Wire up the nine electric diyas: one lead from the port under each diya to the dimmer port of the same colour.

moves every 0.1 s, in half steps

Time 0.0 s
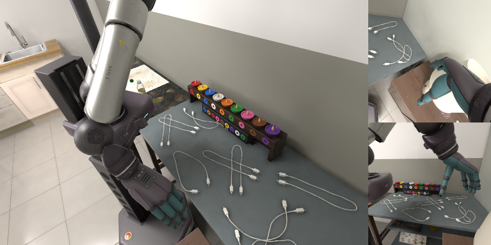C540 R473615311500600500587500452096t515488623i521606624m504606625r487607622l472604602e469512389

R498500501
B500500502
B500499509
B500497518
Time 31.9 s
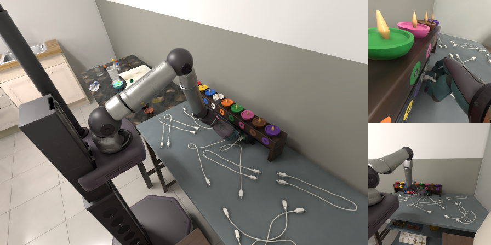C540 R543692438550585515554483418001t518535606i518558609m507545563r490543556l478542551e486573422

R511500509
R511500509
R508500506
R507500504500500500500
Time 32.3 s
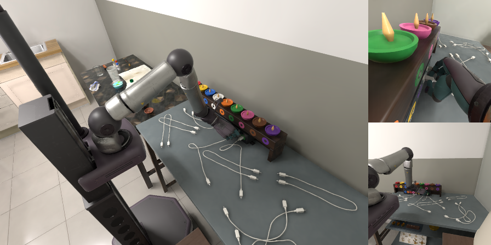C540 R544692439551585514552483416001t516535606i518559609m507545563r490543556l478542551e486574423

hold
hold
hold
hold
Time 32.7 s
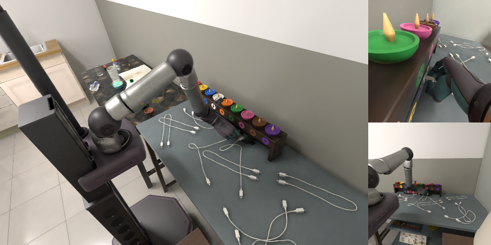C540 R545692439551585513552483416001t515536606i518559609m507545563r490543556l478542551e486574423

hold
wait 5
R501500501
R500500500t504518489i504481486
R497500500t501506497i501493496
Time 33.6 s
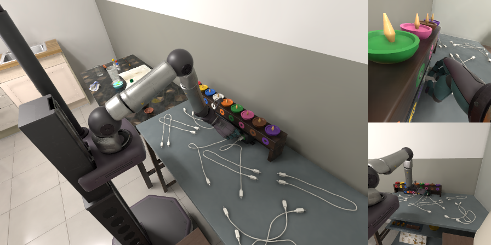C540 R545692439551585514552483416001t515536606i518559609m507545563r490543556l478542551e486574423

R496500498t500499500i500501500
R494500497t499496500i499503500
R493500496t500495502i500504500
R494498494t500496500
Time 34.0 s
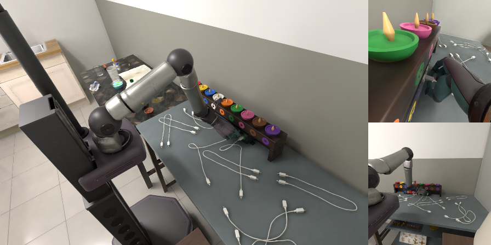C540 R544692439551585514552483416005t515532606i518561608m507545563r490543556l478542551e486574423

R494496494t500499500i500502500
R493490493i499502500
R492486491t500498500i499505500m500499502r500499502l500499501
R479474484t501497500i499503500m500499506r500498503l500498504
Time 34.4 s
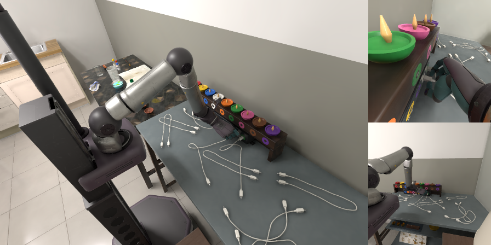C540 R543691438551585514552483416008t515531606i517564608m507544563r490543557l478542551e485573422

R470462471500504500500t502498500m500498507r500497504l501497504
R465452445501516501500i500499499m500499507r500499505l501499505
R474450420506530503500m499500505
R497458390510548505500t501500500m499501504r500500504l501499503
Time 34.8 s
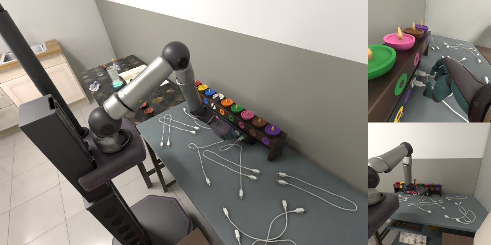C540 R539684431551585511546484413010t517529606i517565608m506543572r490541562l479539556e483565419

R521470368513566505500r500500502l500500502
R536486355514578503500r500500502l500500502
R545502353516582502500r500500502
R546518354516582502500
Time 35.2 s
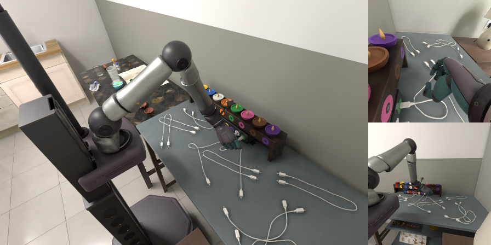C540 R542681412551586499514490402010t517529606i517566608m506543574r490541565l479539559e486563407

R546532360514578500500
R543546382513564499500
R538556409509548497500
R528552443506528497500
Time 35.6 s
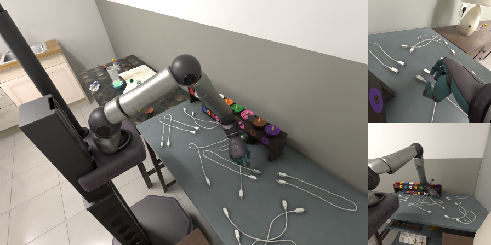C540 R551688388548587484470499404010t517529606i517566608m506543574r490541566l479539559e492571397

R519540468501514499500
R510524485
hold
hold
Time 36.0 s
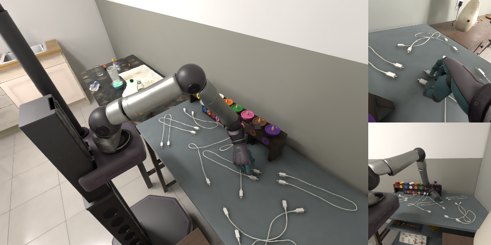C540 R553693384547586482465500407010t517529606i517566608m506543574r490541566l479539559e495577395

hold
R499498501
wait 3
R499498501
hold
hold
R500500500500492500500
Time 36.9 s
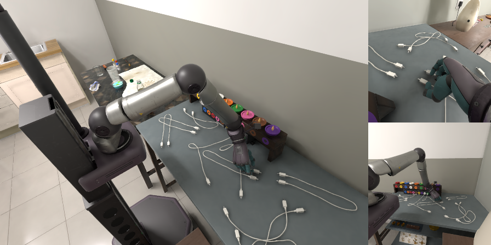C540 R554693384547586482465500406010t517529606i517566608m506543574r490541566l479539559e495577396

R499502501500482500500
R491506503500474500500
R482510504501470499500
R474518505503474500500
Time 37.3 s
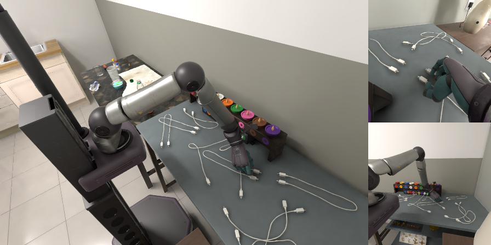C540 R552695385549586489478500402010t517529606i517566608m506543574r490541566l479539559e494575396

R472526505501478501500
R482526501
R494522500
R509512497
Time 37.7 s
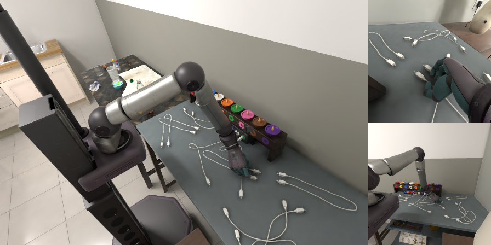C540 R550698385549587493485500401010t517529606i517565607m506543574r490541566l479539559e494576397

R517506498
R524504496i500500501
R526502495
R528502495
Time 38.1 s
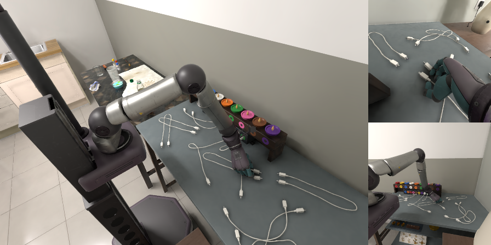C540 R554699385549587493485500401010t517529606i518566608m506543574r490541566l479539559e495578396

R526502495t500505500i500495500
R521504496
Ri501495500
Ri501495500
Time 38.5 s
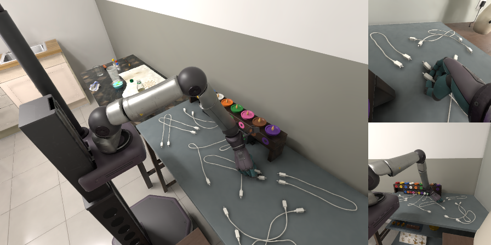C540 R557700384549587493485500401004t517533606i518561608m506543574r490541566l479539559e495580396

Ri500497500
Rt501506496i501491495m500500499r500500499l500500499
Rt502517490i503482489m501500497r500500497l501500498
Rt504524485i506477483l501500497
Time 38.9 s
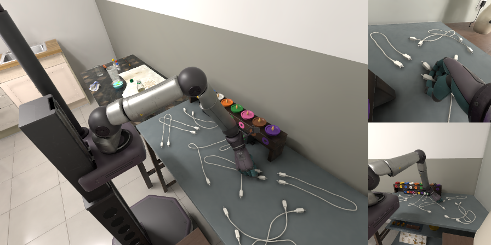C540 R557700384549587493485500401001t517535605i519558608m506543572r490541564l479539558e496580396

Rm500500497r500500497
R499494499i505477483m500500497r500500497l501500498
R496486501t503524484m500500497r500500497l501500498
R491468508500496500500m500500497r500500497l500500498
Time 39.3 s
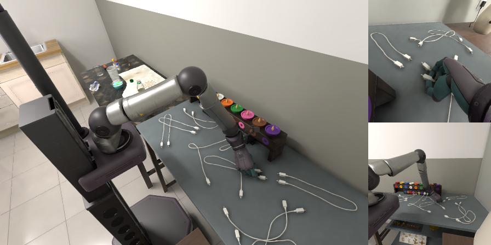C540 R557699384549587493485500401001t518535606i518558608m507543568r490540561l479539555e495579395

R483452519499492499500
R466442543496482498500t504524483i506476482m500500497r500501497l500500498
R449442568493472498500
R434448593492462500500e466442546
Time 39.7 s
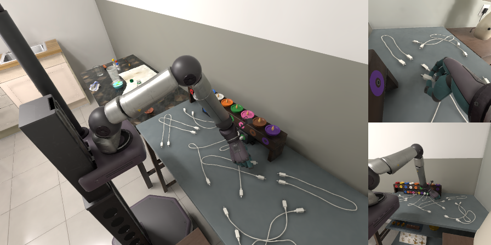C540 R552690392550586496496498400001t518535607i518558609m507543565r491541558l479539553e492571398

R422458610489454500500m500501498r499501498l500501499
R416470618487450498500
R415480622489450497500
R415490625489448497500m500501499r500501499l500501499
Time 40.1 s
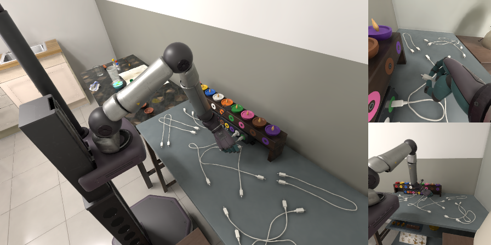C540 R540686409551586503520492402001t518535607i518558609m507544563r490542556l479540552e486564408

R416498624490450495500
R423510620490450495500
R438518612492456494500
R466526595493466496500
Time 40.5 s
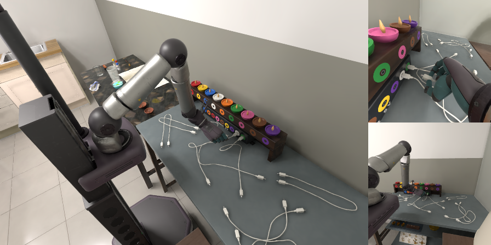C540 R527687432551585513548485414001t518535607i518558609m506545563r490543556l478541551e481564421

R497532578496476496500
R524530557
R537524542
R536514526
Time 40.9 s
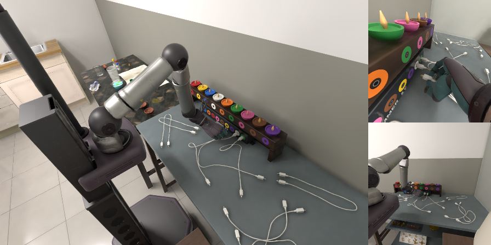C540 R529691441551585516554483418001t518535607i518558609m506545563r490543556l478541551e482570428

R524508516
R514502509
hold
hold
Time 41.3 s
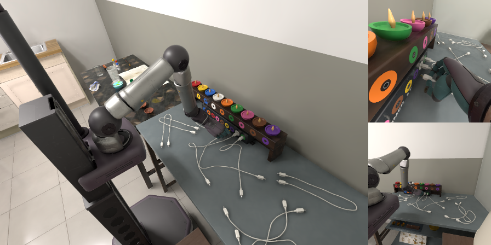C540 R533692443551585516555483418001t518535607i518558609m506545563r490543556l478541551e482572428

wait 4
R499500496
R499500493
hold
hold
hold
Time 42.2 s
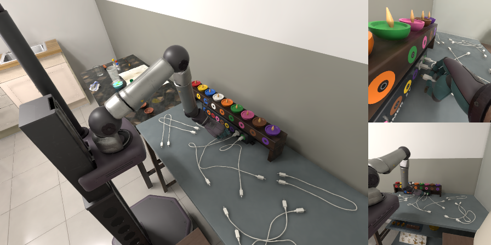C540 R533693443551585516555483418001t518535607i518558609m506545563r490543556l478541551e482572428

hold
R504498502497492503500
R508496506494486506500
R513496507496486504500
R514496509
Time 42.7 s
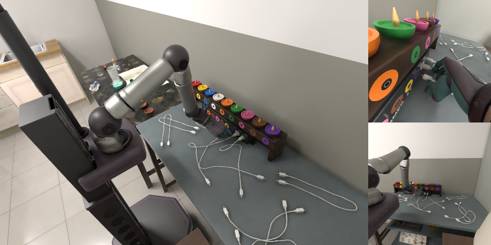C540 R534692444548586517559482421001t518535607i518558609m506545563r490543556l478541551e482572428

R514498509
R513498507
R510500505500502500500
R507498504500504500500
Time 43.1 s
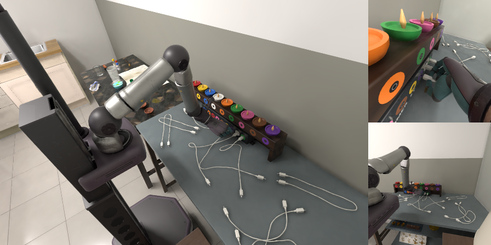C540 R536692445548586517560482422001t518535607i518558609m506545563r490543556l478541551e482572427

R506498506501508499500
R506498506501510499500
R506500503501510499500
hold
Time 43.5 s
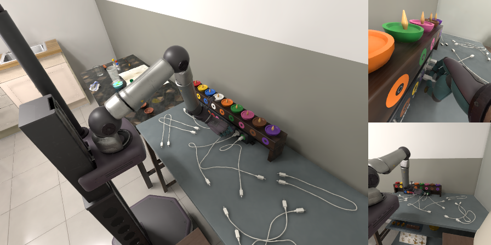C540 R537692446549586516557482419001t517535607i518558609m506545563r490543556l478541551e483573428

hold
hold
hold
R506498503500504500500
R508498506501506499500
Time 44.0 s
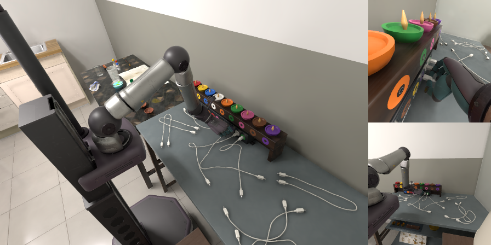C540 R537692446549586515555483419001t517535607i518558609m506545563r490543556l478541551e483573428

R511498509501506499500
R513498507
hold
R508498506
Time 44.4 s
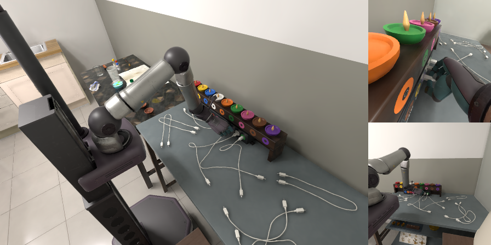C540 R538692447550586514553483417001t517535606i518559609m506545563r490543556l478541551e483574429

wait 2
R506498503
R503498503t504519488i505480486l500501500
R500498500t501507496i501492496l500501500
R499498499500500500500t500499500i500501500l500499500
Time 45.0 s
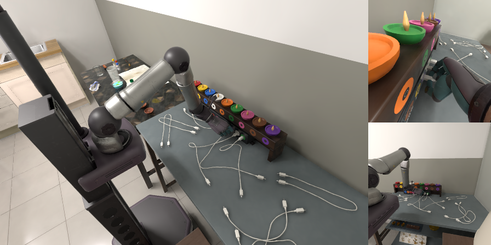C540 R538692447550586514553483417001t516535606i518559609m506545563r490543556l478542551e483574429

R496498498t500497500i500503500l500499500
R494498497t500495502i499505500
R493496496t501496501
R494494494t500499500
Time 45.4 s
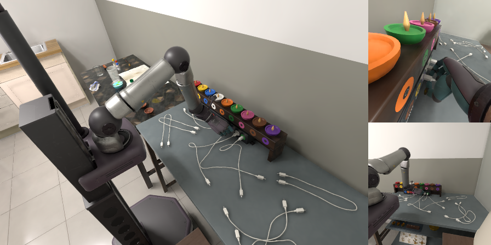C540 R537692447550586514553483417007t516531607i518562609m506545563r490543556l478541551e483574429

R494492494
R493488493t500498499i499504499m500499502r500499502l501500501
R482478487t501497500i500503499m500498506r500499504l501499503
R472466477500502500500i500501499m500498507l501498506e493466481
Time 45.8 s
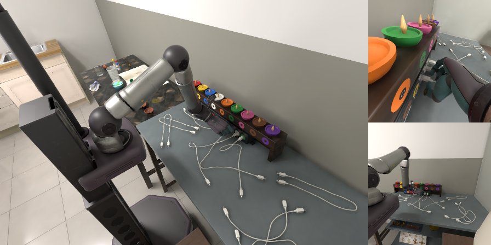C540 R536690446550586514553483417010t517530606i517566608m507544565r490542558l478540552e482572428

R469456455501508501500m500499507r500499506
R473454434503516503500m500500506r500500504
R494458406504528504500r500500503l500501503
R516466386507540504500r500500502l501500502
